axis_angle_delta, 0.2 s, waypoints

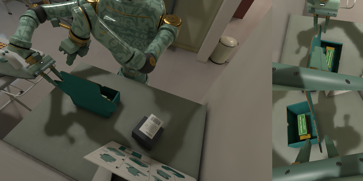R 575 -166 969, 3 67 -74, 100 -1 3, 35. L 550 -66 1113, 20 -44 -88, -97 1 -23, 0. Base. Camera 879 341 1532, -58 -19 -79, -39 92 6

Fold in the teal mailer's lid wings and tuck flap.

right position: 0.0 0.4 -0.4; rotation: 0.51 -0.48 -0.71 0.1
left position: 0.0 0.1 0.0; rotation: -0.60 -0.79 0.07 0.1
base: 0.0 0.0 0.0
